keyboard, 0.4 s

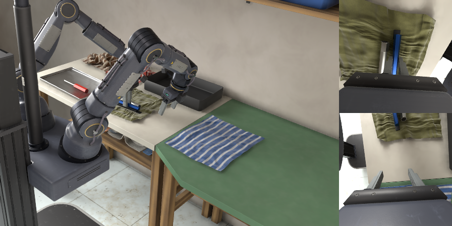R 45 820 1510, -27 94 22, 63 0 77, 71. L -137 890 1673, 0 100 0, -54 0 -84, 16. Base. Camera 919, 3 49 87, 100 -7 0

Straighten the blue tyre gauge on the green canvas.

L> f3 x16
